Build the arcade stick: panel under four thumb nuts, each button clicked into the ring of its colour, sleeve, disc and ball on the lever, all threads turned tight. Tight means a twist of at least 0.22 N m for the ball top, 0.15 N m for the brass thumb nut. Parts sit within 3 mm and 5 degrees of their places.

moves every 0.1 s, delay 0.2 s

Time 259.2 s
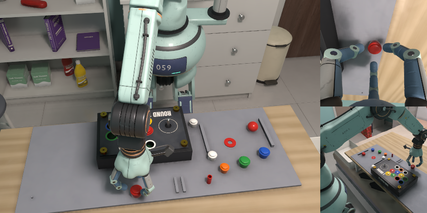C544 R485686366500600500473500404044t500470646i526515647m474515647e497574437

R500506500
R500512500
R500514500
R500512500
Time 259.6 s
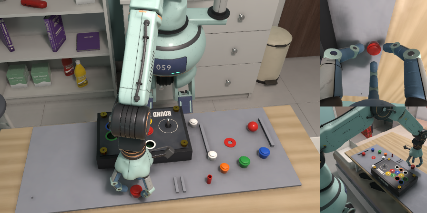C544 R485688366500600500473500404044t500470646i526515647m474515647e496575436

R500507500
hold
hold
Rt500504500i495497500m504497500
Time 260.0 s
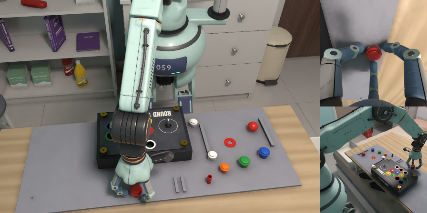C544 R485691366500600500473500404044t500470646i526515647m474515647e496577435

hold
Rt500504500i495497500m504497500
Rt500504500i495497499m504498500
Rt500504500i495497499m504498500
Rt500504500i495497500m504498500
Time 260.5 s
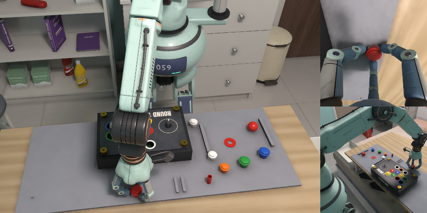C544 R485691366500600500473500404034t500475646i521512647m478512647e496577435

Rt500501500i499499500m502499500
Rt500503498i495497497m506497497
Rt500507497i490495495m510494495
Rt500509496i488494494m511493494
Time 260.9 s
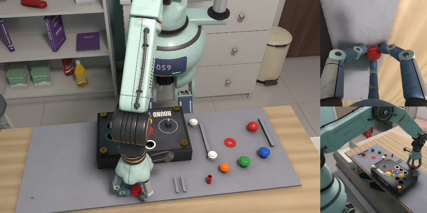C544 R485691366500600500473500404031t500476647i519511647m479512647e496577435

R500498500t500508497m510494495
R500486502500498500500
R499474507500497500500i490494495
R495468522500496500500
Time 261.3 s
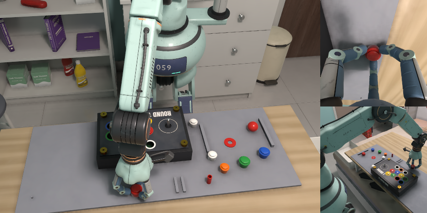C544 R485689367500600500475500403029t500477646i518510646m480511646e496575436

R490470539501495500500
R487476551501495500500
R486485555501495500500
R486489557501494500500
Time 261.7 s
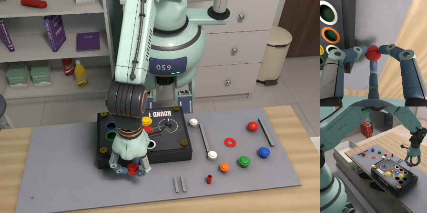C544 R482678378500600500480500402029t500477646i519510646m480511646e496563443

R486489558501494500500
R486490557501494500500
R487493554501495500500
R491502538501497500500
